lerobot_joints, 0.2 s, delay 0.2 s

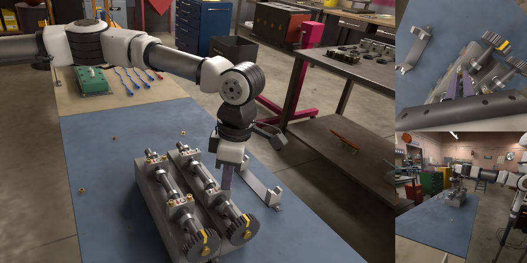R joints 12 95 94 63 84 89 157, 714 -446 127, 0 0 -100, -79 -62 0, 9. Torso joints 628. Base. Camera 357 -744 530, 56 64 -52, 77 -63 6
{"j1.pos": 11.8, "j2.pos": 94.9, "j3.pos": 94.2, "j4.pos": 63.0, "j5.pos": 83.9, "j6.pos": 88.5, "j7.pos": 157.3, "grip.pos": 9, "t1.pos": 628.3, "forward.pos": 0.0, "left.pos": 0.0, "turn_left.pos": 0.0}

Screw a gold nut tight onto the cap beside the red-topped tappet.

{"j1.pos": 11.8, "j2.pos": 94.9, "j3.pos": 94.2, "j4.pos": 63.0, "j5.pos": 83.8, "j6.pos": 88.5, "j7.pos": 156.5, "grip.pos": 18, "t1.pos": 628.3, "forward.pos": -0.1, "left.pos": -0.1, "turn_left.pos": 0.0}
